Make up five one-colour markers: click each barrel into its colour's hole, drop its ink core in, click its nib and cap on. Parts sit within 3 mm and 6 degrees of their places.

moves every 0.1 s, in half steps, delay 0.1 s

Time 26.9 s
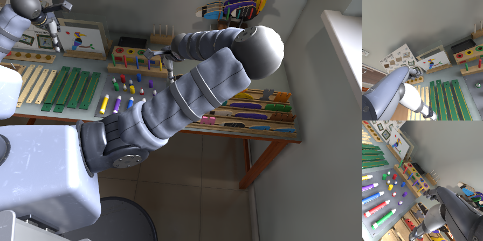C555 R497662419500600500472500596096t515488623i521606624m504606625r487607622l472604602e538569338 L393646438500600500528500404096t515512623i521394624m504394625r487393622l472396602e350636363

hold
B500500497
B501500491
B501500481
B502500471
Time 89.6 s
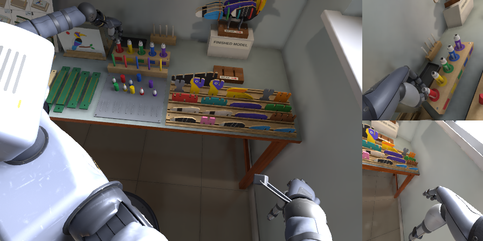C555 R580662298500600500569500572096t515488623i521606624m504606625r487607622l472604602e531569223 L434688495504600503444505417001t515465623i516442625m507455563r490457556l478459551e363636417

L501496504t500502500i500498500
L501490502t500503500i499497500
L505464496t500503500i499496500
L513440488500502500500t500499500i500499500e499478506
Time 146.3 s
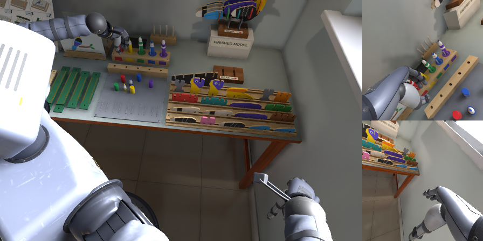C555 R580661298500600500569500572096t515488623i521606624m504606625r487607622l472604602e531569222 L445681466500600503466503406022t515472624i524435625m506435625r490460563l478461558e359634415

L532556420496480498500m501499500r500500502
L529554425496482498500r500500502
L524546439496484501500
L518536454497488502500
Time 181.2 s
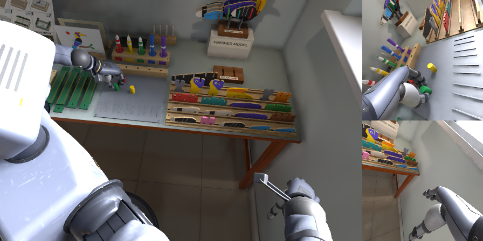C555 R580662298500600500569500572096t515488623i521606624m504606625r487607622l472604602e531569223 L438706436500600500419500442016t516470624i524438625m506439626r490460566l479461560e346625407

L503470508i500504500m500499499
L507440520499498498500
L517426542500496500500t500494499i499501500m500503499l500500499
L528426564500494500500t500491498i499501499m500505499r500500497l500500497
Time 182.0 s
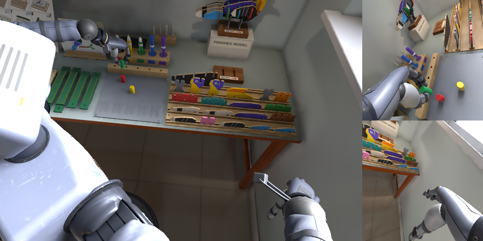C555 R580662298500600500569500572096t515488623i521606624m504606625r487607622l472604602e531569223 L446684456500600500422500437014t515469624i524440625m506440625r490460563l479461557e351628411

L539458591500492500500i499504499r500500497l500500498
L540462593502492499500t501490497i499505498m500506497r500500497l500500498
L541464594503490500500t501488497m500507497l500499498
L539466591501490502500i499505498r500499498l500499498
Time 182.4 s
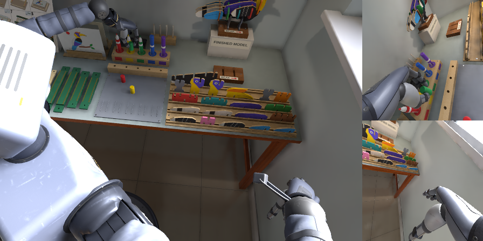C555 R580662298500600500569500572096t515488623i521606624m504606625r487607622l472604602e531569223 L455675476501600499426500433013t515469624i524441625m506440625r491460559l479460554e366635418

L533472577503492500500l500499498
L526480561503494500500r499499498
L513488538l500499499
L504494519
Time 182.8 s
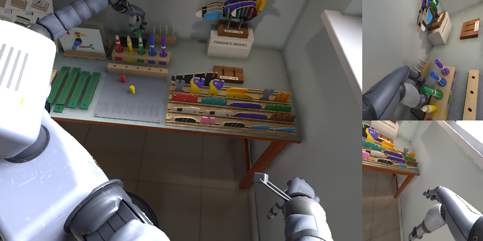C555 R580662298500600500569500572096t515488623i521606624m504606625r487607622l472604602e531569223 L462669492500600499430499429013t515469624i524441625m507440625r490459557l478459552e385635424

L500498507t501490497i499504499m499506498r500498499l500499499
Lt501492498i499503499m499505498
hold
hold
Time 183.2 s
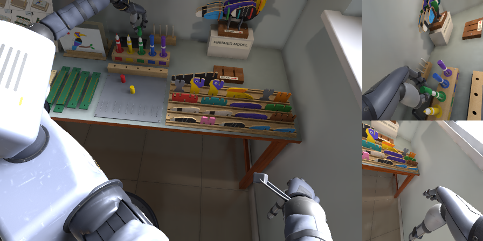C555 R580662298500600500569500572096t515488623i521606624m504606625r487607622l472604602e531569223 L462669493500600500430500429013t515469624i524441625m506440625r490457556l478458551e386635424

hold
L501504502504498502500
L501510502508498504500
L503518500
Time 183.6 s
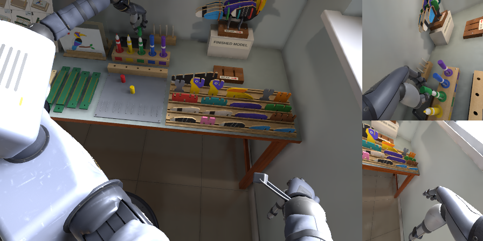C555 R580662298500600500569500572096t515488623i521606624m504606625r487607622l472604602e531569223 L462670493499600502430501428013t515469624i523441625m506440625r490457556l478458551e386635424

L502522499
L500526500
L500526500
L500524500
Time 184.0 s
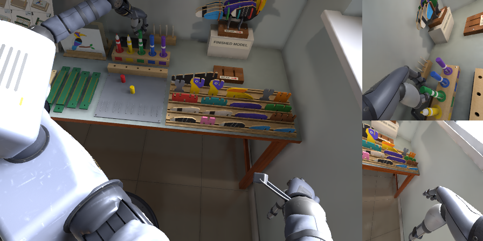C555 R580662298500600500569500572096t515488623i521606624m504606625r487607622l472604602e531569223 L462675493498600504430501428013t515469624i523441625m506440625r490457556l478458551e385638424

L502520499t500494499i500502500m500503499
L500514497t500498500i500501500m500501500
L499508498t500501500i500499500m500499500
L500500500t500502500i500498500m500498500
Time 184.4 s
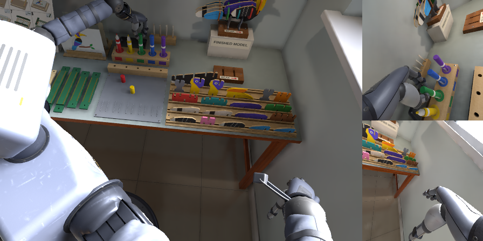C555 R580662298500600500569500572096t515488623i521606624m504606625r487607622l472604602e531569223 L462678493498600504430501428015t515470625i524441625m506440626r490457556l478458551e385639423

L500494500t500503500i500496500m500497500
L499476498496500498500
L498460497492500496500t500493500i500504500m500505500r500502510l501503509
L498470497495500496500i500505500
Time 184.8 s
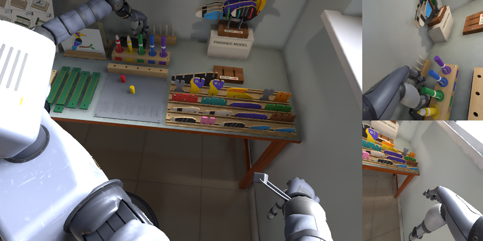C555 R580662298500600500569500572096t515488623i521606624m504606625r487607622l472604602e531569223 L462674492499600501430500428019t515472625i524438625m506438626r490458558l478459552e385637424

Li500505500m500506500
L500502500t500494500i500505500m500506500
L501504502t500494500i500505500m500506500
L500512500t500494500i500506500m500505500
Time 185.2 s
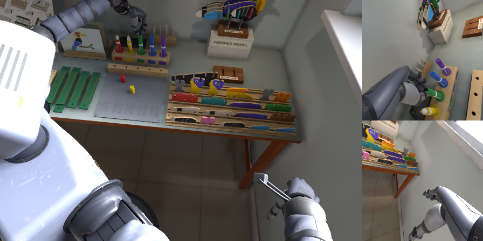C555 R580662298500600500569500572096t515488623i521606624m504606625r487607622l472604602e531569223 L462673492500600500430500428002t515463625i524445626m506446626r490459566l479461560e385637424

L499518498m500501500e497500500
L499522498t500494498i499503499m500503499l500500499e494498499
L499528498t501491497i499503499m500503499r500500498l500500498e496506498
L497536500t501492497r500500497l501500497
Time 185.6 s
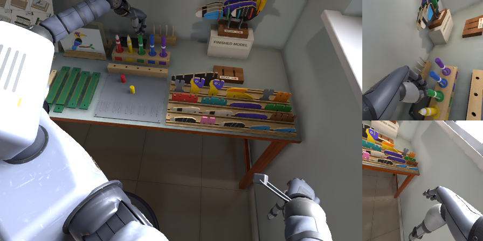C555 R580662298500600500569500572096t515488623i521606624m504606625r487607622l472604602e531569223 L462674492501600501430501428000t515459625i523449625m506451624r490459565l479461559e384637424

L498540501
L497542502i499502499r500500497l501499498
hold
hold
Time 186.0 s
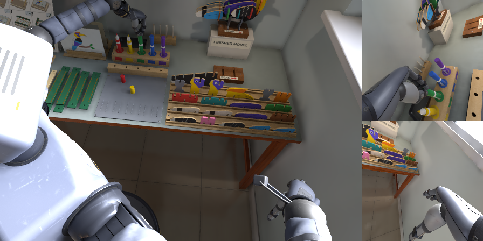C555 R580661297500600501569500572096t515488623i521606624m504606625r487607622l472604602e531569223 L462675492501600502431502428000t515459624i523449625m506451623r490459562l479460556e384637424

L498518504t501493498i500502499r500500498l500500499
L498496501t501499499i500498500m500496501r500499500
L499476486t501508500i501490500m500488502r500500502l500500502
L495464461t500515500i501485500m500483501r500501505l500501503
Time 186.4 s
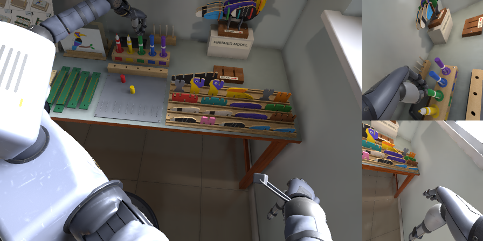C555 R580662299500600500569500572096t515488623i521606624m504606625r487607622l472604602e531569223 L462673491500600500430500428000t515459624i523446625m506447624r490459562l479460556e384637424

L491478429i500487501m500486501
L491508409i500492500r500500502l500500502
L492532406r500500501
L491544409i500499500l500500501
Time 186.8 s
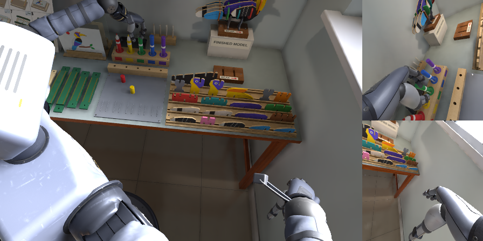C555 R580661298500600500569500572096t515488623i521606624m504606625r487607622l472604602e531569223 L460673474500600501431501428025t515473624i524433625m506433625r490460566l479461559e372636421

L491550412
L491552412
L492552410
L492554413
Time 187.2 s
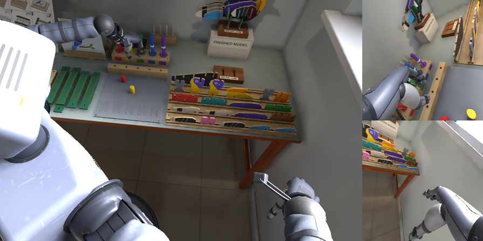C555 R580661298500600500569500572096t515488623i521606624m504606625r487607622l472604602e531569223 L459683457500600501430501428025t515473624i524433626m506433625r490460566l479461559e365637417

L493556415
L491556419e482502489
L494546432
L496534448
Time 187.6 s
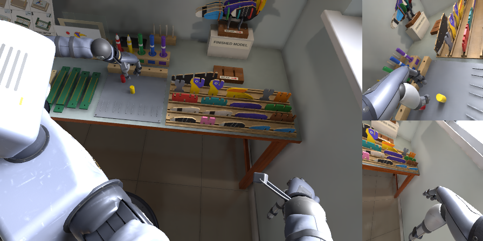C555 R580661298500600500569500572096t515488623i521606624m504606625r487607622l472604602e531569223 L457695438500600501430501428025t515473624i524433626m506433625r490460566l479461559e359638414

L497522470
L499512486
L499504496
hold
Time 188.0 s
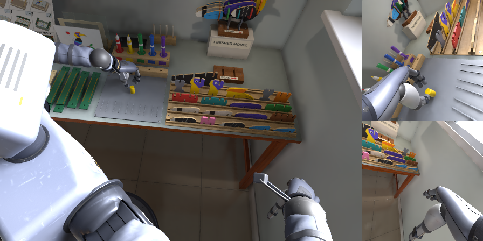C555 R580662298500600500569500572096t515488623i521606624m504606625r487607622l472604602e531569223 L457698433500600500430500428025t515473624i524433626m506433625r490460566l479461559e359639413

hold
hold
hold
L500528500
L499552498t500497501i500505500m500504500
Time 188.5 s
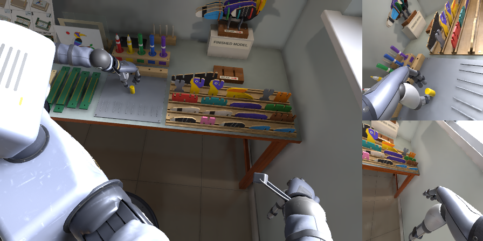C555 R580662298500600500569500572096t515488623i521606624m504606625r487607622l472604602e531569223 L457700433500600500430500428025t515473624i524433626m506433625r490460566l479461559e359640413

L499542498t500496500i500506500m500505500
L498516501t500495500i500506500m500505500
Lt500495500i500506500m500505500
L500500500t500496500i500506500m500505500
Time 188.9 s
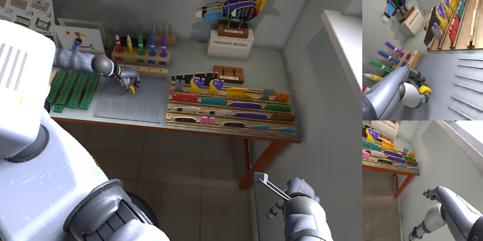C555 R580661298500600500569500572096t515488623i521606624m504606625r487607622l472604602e531569223 L456706433500600500430500428015t515469624i524439626m506438626r490460566l479461559e359642413

Lt500501500m500501500
L500496503t500495498i499502498m500502498
L497470510t501489497i499503498m500504498r500500497l500499498
L497440522t501486496i499503498m500505498l501500497
